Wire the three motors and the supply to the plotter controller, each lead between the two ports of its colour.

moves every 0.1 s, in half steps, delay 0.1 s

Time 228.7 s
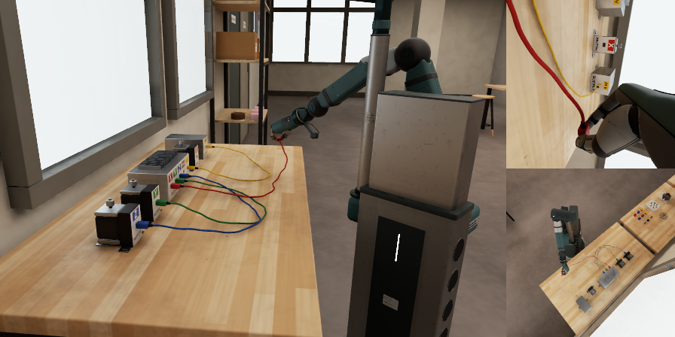C517 R527584634493564576400500490004t515534625i515561626m507544564e616502549

B540501540
B544502544
B549502548
B552503551
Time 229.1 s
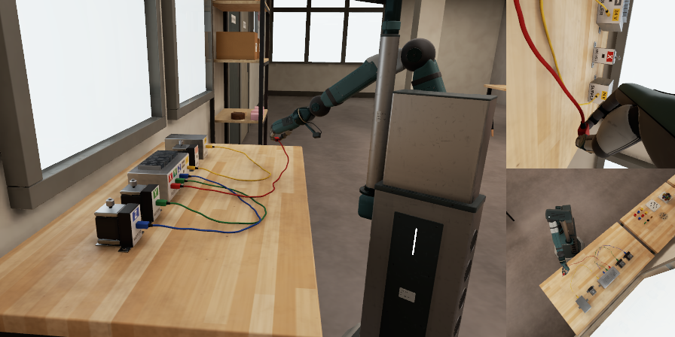C517 R525584633483564575402500478004t515534625i515561626m507544564e624502560

R500500500 B555503555
B558503557
B562503559
B565504563
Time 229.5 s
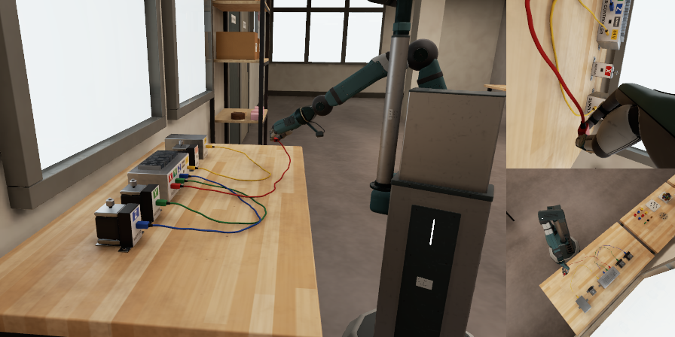C517 R524584632471564571408500462004t515534625i515561626m507544564e634502576

B567504567
B568505568
B570505569
B572505569
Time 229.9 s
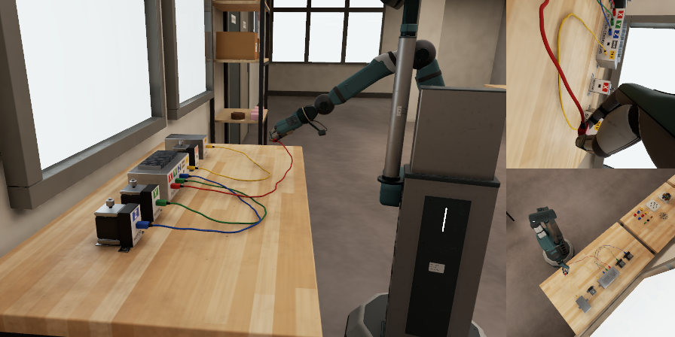C517 R523584630457564563417500444004t515534625i515561626m507544564e641502597

B574505570
B575505573
B575506574
R499500498 B575506574
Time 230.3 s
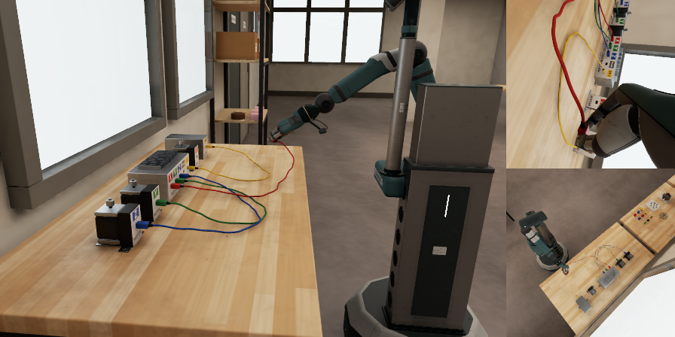C517 R522584629446564554429500429004t515534625i515561626m507544564e645502622

B575506572
B574505571
B574506571
B573506571
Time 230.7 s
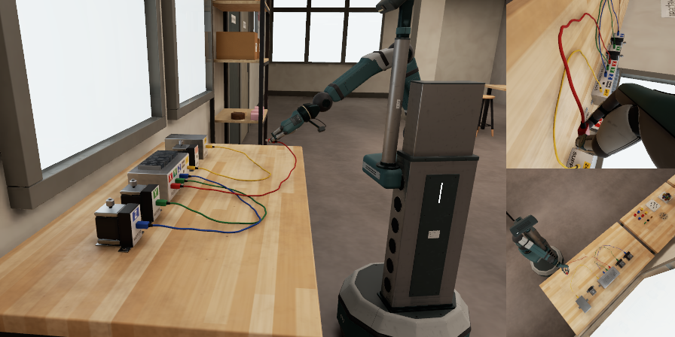C517 R522584626434564539450500414004t515534625i515561626m507544564e643502648

B571505569
B569505566
B568505566
B566505564
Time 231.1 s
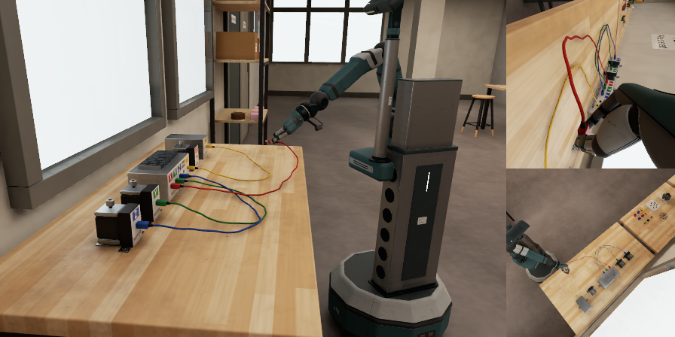C517 R522584623427564523470500405004t515534625i515561626m507544564e635502671

R500500500t502507498m500500501 B563504560
B560504556
B557504553
B554503550
